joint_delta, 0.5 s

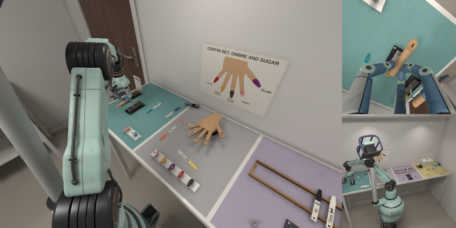R joints -54 38 69 -10 71 -34, 341 468 937, -2 -7 -100, -3 100 -7, 10, tips 0 -17 145, 5 10 142, -5 10 141. Torso joints 202. Base. Camera 22 -243 1449, 51 55 -66, 69 -72 -6

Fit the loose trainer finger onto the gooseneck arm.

R499500498500501501534t500486502i520506505m480506505 B500500500
